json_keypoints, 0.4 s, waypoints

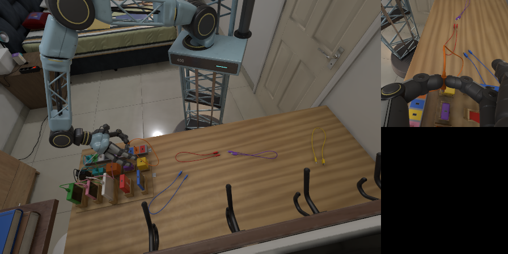R 572 -214 242, -42 63 -66, 82 57 2, 1, tips 0 -14 157, 30 96 176, 0 10 160, -30 94 176. Camera 904 253 1016, -54 -21 -81, -31 95 -4
{"arm": {"points": [621.8, -289.1, 321.4, 563.1, -220.2, 241.9, 580.6, -208.0, 242.3], "thumb": [0.0, -14.3, 157.5], "index": [30.3, 95.8, 175.7], "middle": [0.0, 10.3, 160.3], "ring": [-30.3, 94.2, 175.9]}}

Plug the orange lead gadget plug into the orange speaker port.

{"arm": {"points": [597.1, -364.3, 325.9, 573.6, -264.8, 262.4, 593.4, -261.8, 262.9], "thumb": [0.0, 5.2, 144.1], "index": [30.3, 95.5, 175.9], "middle": [0.0, -20.7, 136.4], "ring": [-30.3, 94.3, 175.8]}}
